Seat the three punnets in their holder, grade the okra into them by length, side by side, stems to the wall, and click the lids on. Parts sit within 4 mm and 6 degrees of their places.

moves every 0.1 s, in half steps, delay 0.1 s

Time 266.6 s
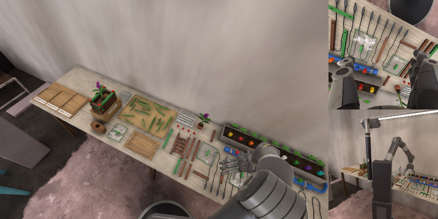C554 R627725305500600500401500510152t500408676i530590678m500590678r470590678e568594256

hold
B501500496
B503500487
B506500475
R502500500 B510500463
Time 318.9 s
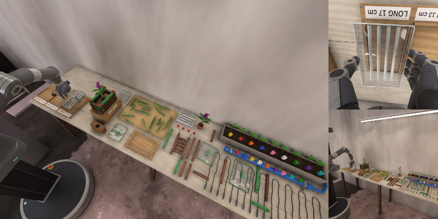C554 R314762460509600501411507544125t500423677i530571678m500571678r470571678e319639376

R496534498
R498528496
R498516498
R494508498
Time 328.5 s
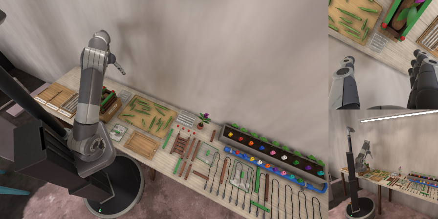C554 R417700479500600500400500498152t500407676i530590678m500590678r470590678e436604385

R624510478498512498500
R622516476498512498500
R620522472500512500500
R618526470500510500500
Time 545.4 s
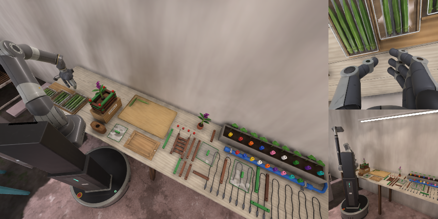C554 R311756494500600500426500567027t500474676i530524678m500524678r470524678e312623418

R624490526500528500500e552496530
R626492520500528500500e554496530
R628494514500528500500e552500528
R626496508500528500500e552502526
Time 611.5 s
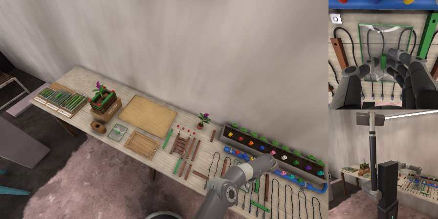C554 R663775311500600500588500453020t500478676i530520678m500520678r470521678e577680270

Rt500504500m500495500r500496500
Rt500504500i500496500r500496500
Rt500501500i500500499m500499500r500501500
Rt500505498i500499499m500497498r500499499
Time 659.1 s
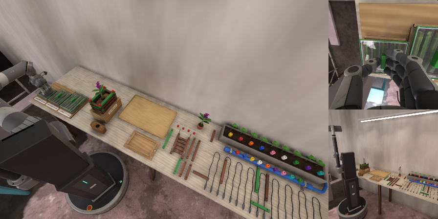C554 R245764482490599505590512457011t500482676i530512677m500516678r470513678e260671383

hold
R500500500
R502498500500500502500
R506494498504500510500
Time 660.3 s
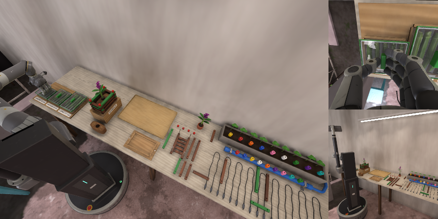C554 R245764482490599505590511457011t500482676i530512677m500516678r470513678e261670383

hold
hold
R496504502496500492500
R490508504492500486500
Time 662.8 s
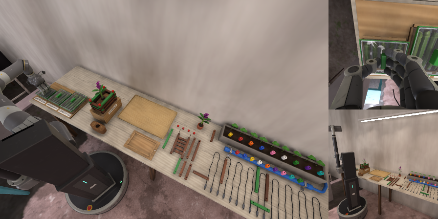C554 R244766483500600500590500457011t500483676i530512678m500517678r470513678e264673389

R512488492510500520500
R514488492512500522500
R506496498504500508500m500496499
R492506504492500486500i500501500r500500499
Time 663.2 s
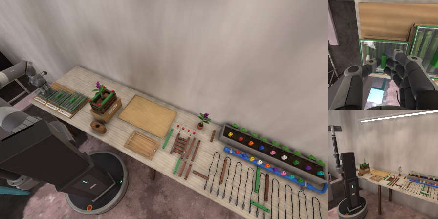C554 R246764482487599507589515457011t500483676i530512678m500517678r470513678e260668383

R486514508488500478500t500503499r500500499
R490512506492500482500r500499500
R496504502496500490500i500499499r500499500
hold
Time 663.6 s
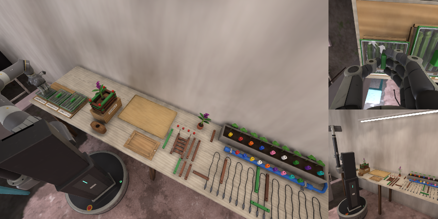C554 R244766483499600501590502457011t500483676i530513678m500517678r470513677e263672388

Rt500504499
Ri500499500
hold
R496496500498500496500m500496498
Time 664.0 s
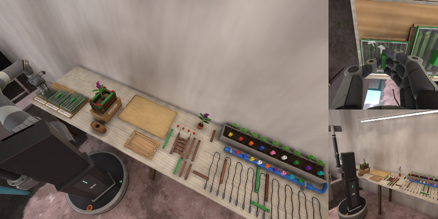C554 R244766483500600500590500457011t500483676i530512677m500517678r470513678e264673389

R494494502496500492500t500503499
R492492506492500486500m500497499
R488490506490500482500t500502499m500496499
R496496502496500494500i500499500
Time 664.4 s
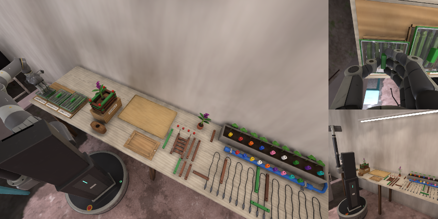C554 R242764484510599495589488457011t500483676i530512677m500517678r470513678e269676396

R508506496506500512500i500499500
R510508494508500518500i500499500
R508506494508500514500i500501500
R506504498t500503499
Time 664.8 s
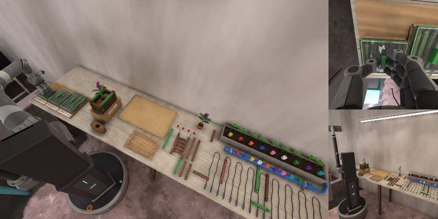C554 R243765483502600499590498457011t500483676i530512678m500517678r470513678e265674392

hold
Ri500499500
hold
hold
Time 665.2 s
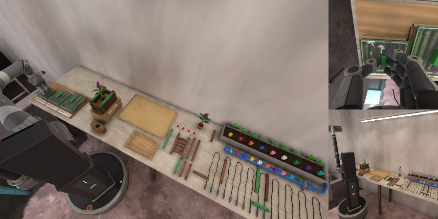C554 R244766483500600500590500457011t500483676i530512678m500517678r470513677e264673389

R502498500502500504500
R504496498504500508500
R502496498500500502500
R496500502496500494500
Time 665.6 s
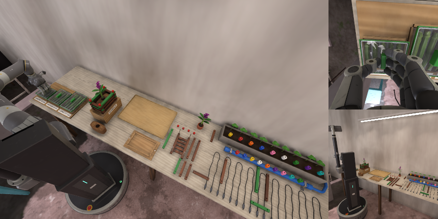C554 R244765482498600501590503457011t500483676i530512678m500517678r470513678e263671388

hold
R500502500r500500501
R500498498500500498500
hold
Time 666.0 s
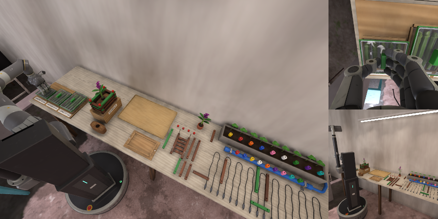C554 R244766483500600500590500457011t500483676i530512678m500517678r470513678e264673389

R500500502500500500500m500497499
Rt500502499r500500499
R502498498502500504500i500501500
R506496496506500510500m500498499
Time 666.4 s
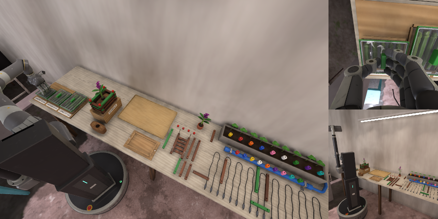C554 R244766483500600500590500457011t500483676i530512678m500517678r470513678e264673390

R504496498504500506500m500497499
R498500500498500496500t500504499i500499500r500499500
R496504504494500492500t500505499m500496499
hold
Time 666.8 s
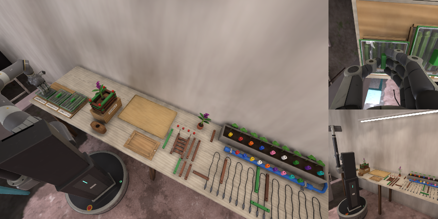C554 R244766483499600501590501457011t500483676i530513678m500517678r470514678e263672388

R500500500500500498500m500495498r500498499
Rt500503499m500496499
Rt500502499m500497499r500499500
R500498500500500502500
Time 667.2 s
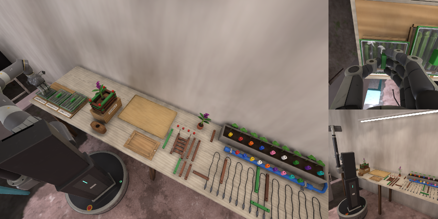C554 R244766483501600500590499457011t500483676i530513678m500517678r470513678e264673390

R504494496504500510500t500501499i500500499
R508494496506500512500m500498499r500500499
R502498498502500500500i500501500r500501500
R494504504496500490500t500503499m500497499r500501500
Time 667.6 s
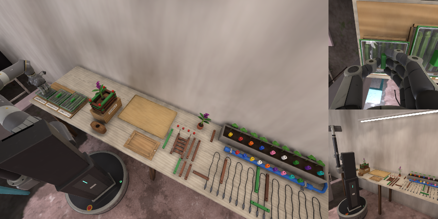C554 R244765482495600502590505457011t500482676i530513677m500517678r470513678e263670387

R494506504494500490500t500505499i500499500m500496499r500498500
Rt500506498i500498499m500495498
hold
Rt500504499i500498500m500496499
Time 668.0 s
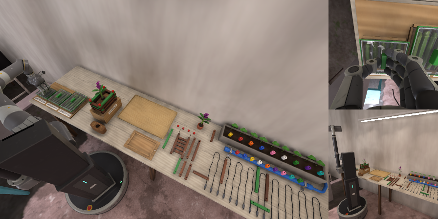C554 R244766483501600500590499457010t500484676i530513677m500517678r470513678e264673390

Rt500503499i500499500
R504496498504500508500
R508492496508500514500t500502499i500500501m500497499r500499500
R504494498504500506500
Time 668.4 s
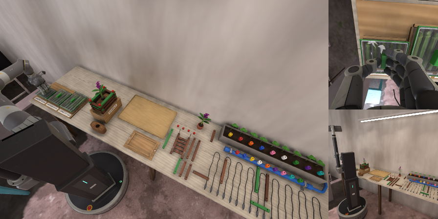C554 R244765483497600502590503457011t500483676i530512678m500517678r470513678e263672388

R496504502496500492500t500501499r500500499
R494508504494500488500i500500499m500498499
hold
Rt500503499m500497499
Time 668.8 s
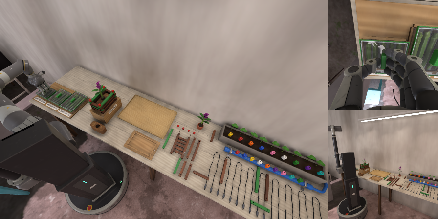C554 R244766483501600500590499457011t500482676i530513678m500517678r470513677e264672389

Rt500505499i500499500m500496499r500499500
R500500502t500507498i500498500m500495499r500498500
R502494500502500504500i500497499m500495498r500497500
R508488496506500512500t500505498
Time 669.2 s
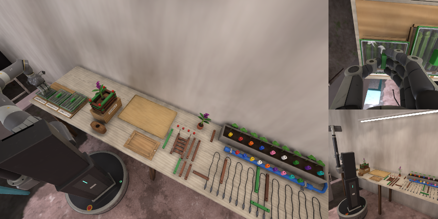C554 R244766483499600501590501457010t500484676i530512678m500517678r470513678e264672389

R506492496504500508500t500504498i500499499m500496498r500498499
R496504500496500494500t500503499m500497499r500499500
R492510506494500488500t500502499i500501500
R498506504m500496499
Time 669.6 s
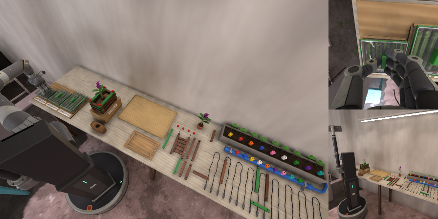C554 R244766483500600500590500457011t500483676i530512677m500517678r470513678e264672389

hold
Rr500500499
Ri500499500
hold
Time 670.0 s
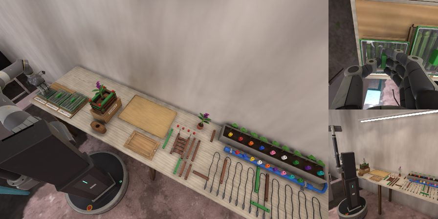C554 R244766483501600500590499457011t500483676i530513677m500517678r470513678e264672389

Rt500503499r500499500
R498494500498500498500t500504499m500495499
R496488502498500496500r500498500
R498492502m500495498
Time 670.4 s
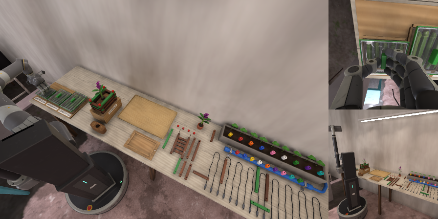C554 R243765483502600499590498457011t500483676i530512678m500517679r470513678e264672390

R502506498500500502500t500503499m500496498
R502510498502500504500t500502499m500497499r500500499
Ri500501500
hold
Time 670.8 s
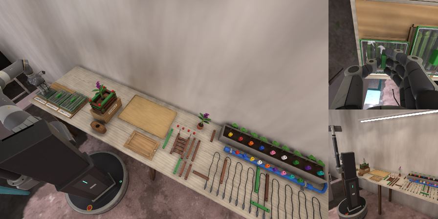C554 R244766483501600500590499457011t500483676i530512678m500517678r470513678e264672390

R502500500
Rt500503499i500499500m500496498r500499500
R498496500498500498500t500504499m500495498
R496486502496500494500
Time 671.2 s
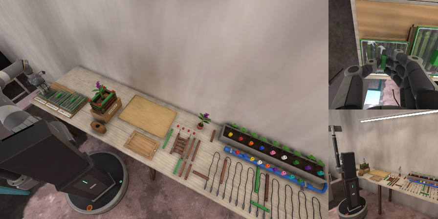C554 R243766483502600499590498457011t500483676i530513678m500517678r470513677e264672390

R498492502r500498500
R502506498502500504500m500496499
R504510496504500506500t500503499r500499500
Rm500497499
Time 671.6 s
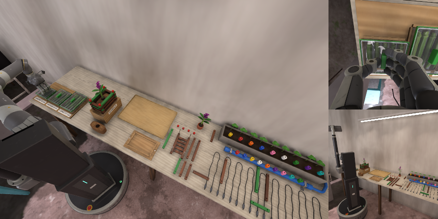C554 R244766483502600499590498457011t500483676i530513678m500517678r470513678e265672390

Rt500502499
Ri500501500r500500499
Rt500501499m500498499r500501500
R500498500
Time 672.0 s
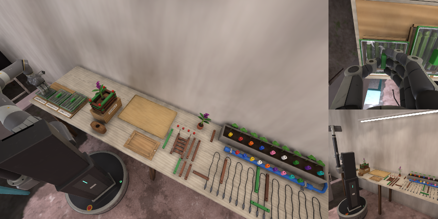C554 R243766483501600500590499457011t500483676i530513678m500517678r470513678e264672389

R496492502496500494500t500502499i500499500m500497499r500499500
R496488504494500492500t500504499m500495499
R500500502498500500500t500505498i500498499m500495498r500498499
R506510498504500508500
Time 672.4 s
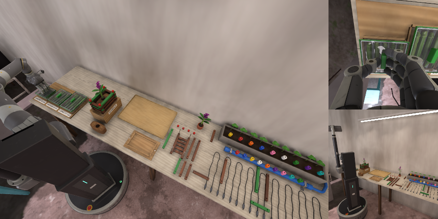C554 R243764483504600498590495457011t500483676i530513678m500517678r470513678e266673392

R504506496
R500500498502500502500t500504499i500499500r500499500
hold
Rt500505499r500498500
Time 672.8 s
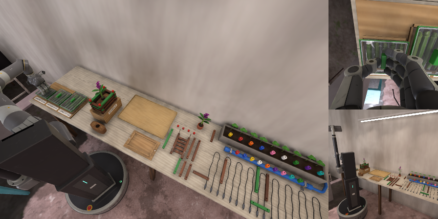C554 R243766483501600500590499457010t500483676i530512678m500517678r470513678e264672390

hold
R498494500498500496500t500504499m500496499r500499500
R494488504494500490500t500503499m500497499
R496494502496500494500t500502499i500500499
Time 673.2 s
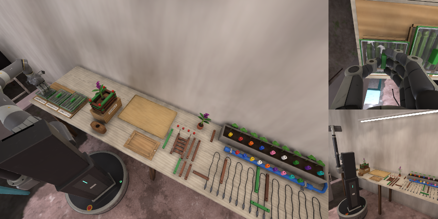C554 R243765483503600499590497457011t500483676i530512678m500517678r470513678e265672390

R504506498504500506500t500501499i500501500r500500499
R506508496506500510500m500497499
hold
Rt500504499i500499500m500496499r500499500
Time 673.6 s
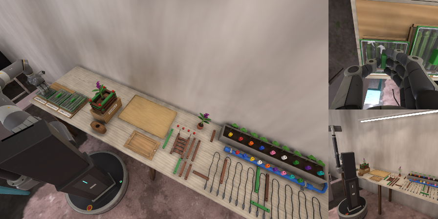C554 R244766483500600500590500457011t500483676i530513678m500517678r470513677e264672390

Rt500505499i500498500m500495499r500498500
Rt500506498m500495498
R498498500498500496500t500505498
R494494504494500488500t500503499m500496499
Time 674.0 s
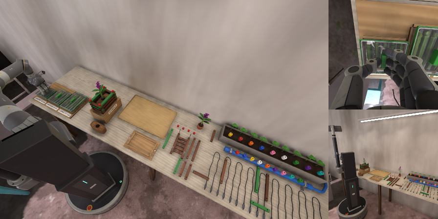C554 R244766483501600500590499457010t500483676i530513678m500517678r470513678e264672390

Rt500502499i500499500m500497499r500499500
R502502500502500504500
R506504494506500512500t500501500i500500499m500497499r500500499
R504500496504500508500r500500499
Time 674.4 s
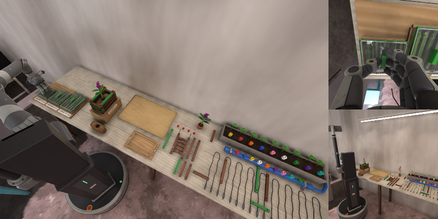C554 R243766483503600499590497457011t500483676i530513678m500517679r470513678e266673392

Ri500501500m500498499
Rt500502499m500497499
Rt500503499i500500501
Ri500499500m500496499
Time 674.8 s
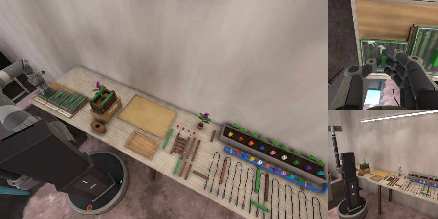C554 R244766483501600500590499457011t500483676i530513678m500517679r470513677e264672390

R496496502496500492500
R490492504492500486500m500497499
R496498502496500494500r500499501
R506506498504500510500
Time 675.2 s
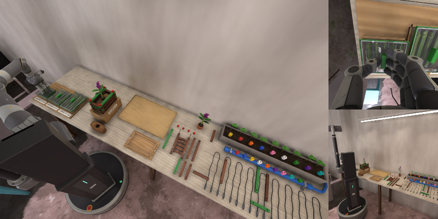C554 R243765483507600497590493457011t500483676i530513678m500517679r470514677e267673393

R506504494506500512500t500502499
R504500498504500506500
Rt500501499i500501500m500498499r500500499
R500500500
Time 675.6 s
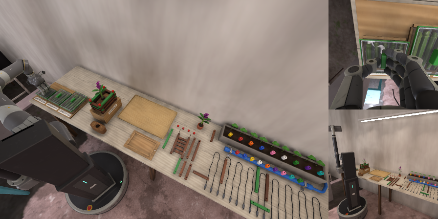C554 R244766483500600500590499457011t500483676i530513678m500517679r470513678e264671390

hold
R496496500498500494500t500503499i500499500m500496499
R492492504492500486500t500505499i500498500r500498500
Rt500506498i500497499m500495498
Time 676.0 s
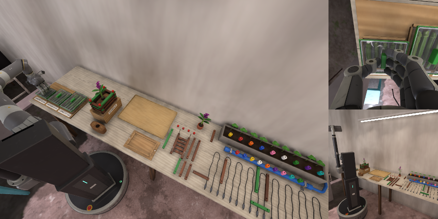C554 R243765483506600497590494457011t500483676i530513678m500517679r470514678e266673393

R504504500504500506500t500505498
R508506494508500514500t500503499m500496499
Ri500499500
Rt500502499i500501500m500497499r500499499
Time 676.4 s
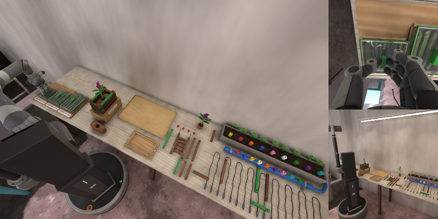C554 R243766483501600500590499457011t500483676i530512678m500517678r470513678e265672390

hold
Rt500502499r500501500
R502500500m500496499
Rt500503499i500499500r500499500
